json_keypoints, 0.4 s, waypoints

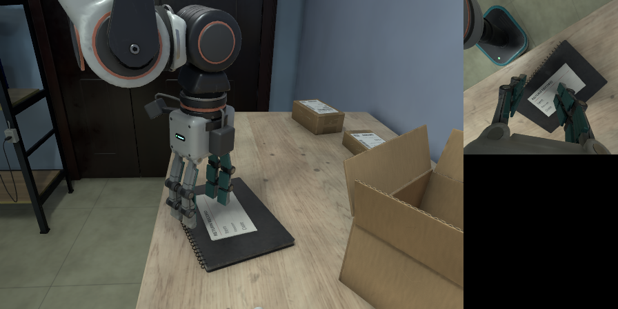R 151 -445 56, 4 3 -100, 59 -81 0, 67. Camera -274 -381 356, 86 -23 -45, -25 -97 2
{"arm": {"points": [145.8, -448.8, 175.7, 125.3, -410.4, 55.7, 176.8, -480.3, 56.0]}}

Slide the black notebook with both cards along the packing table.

{"arm": {"points": [118.0, -438.6, 172.9, 116.5, -390.4, 53.1, 126.3, -485.8, 52.9]}}
